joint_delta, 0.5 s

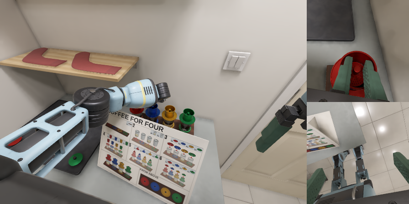R joints 129 50 -77 128 -57 104 -88, 300 -198 414, 0 0 -100, -14 -99 0, 110. L joints 95 8 -102 47 -133 98 119, 646 262 149, 19 75 -64, 97 -25 0, 19. Torso joints 486. Base. Head 15 40. Camera 136 22 619, 74 20 -64, 26 -97 0

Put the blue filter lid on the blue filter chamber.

R500501500500500500500500 L535512505543506528483521 B500500500 E499500
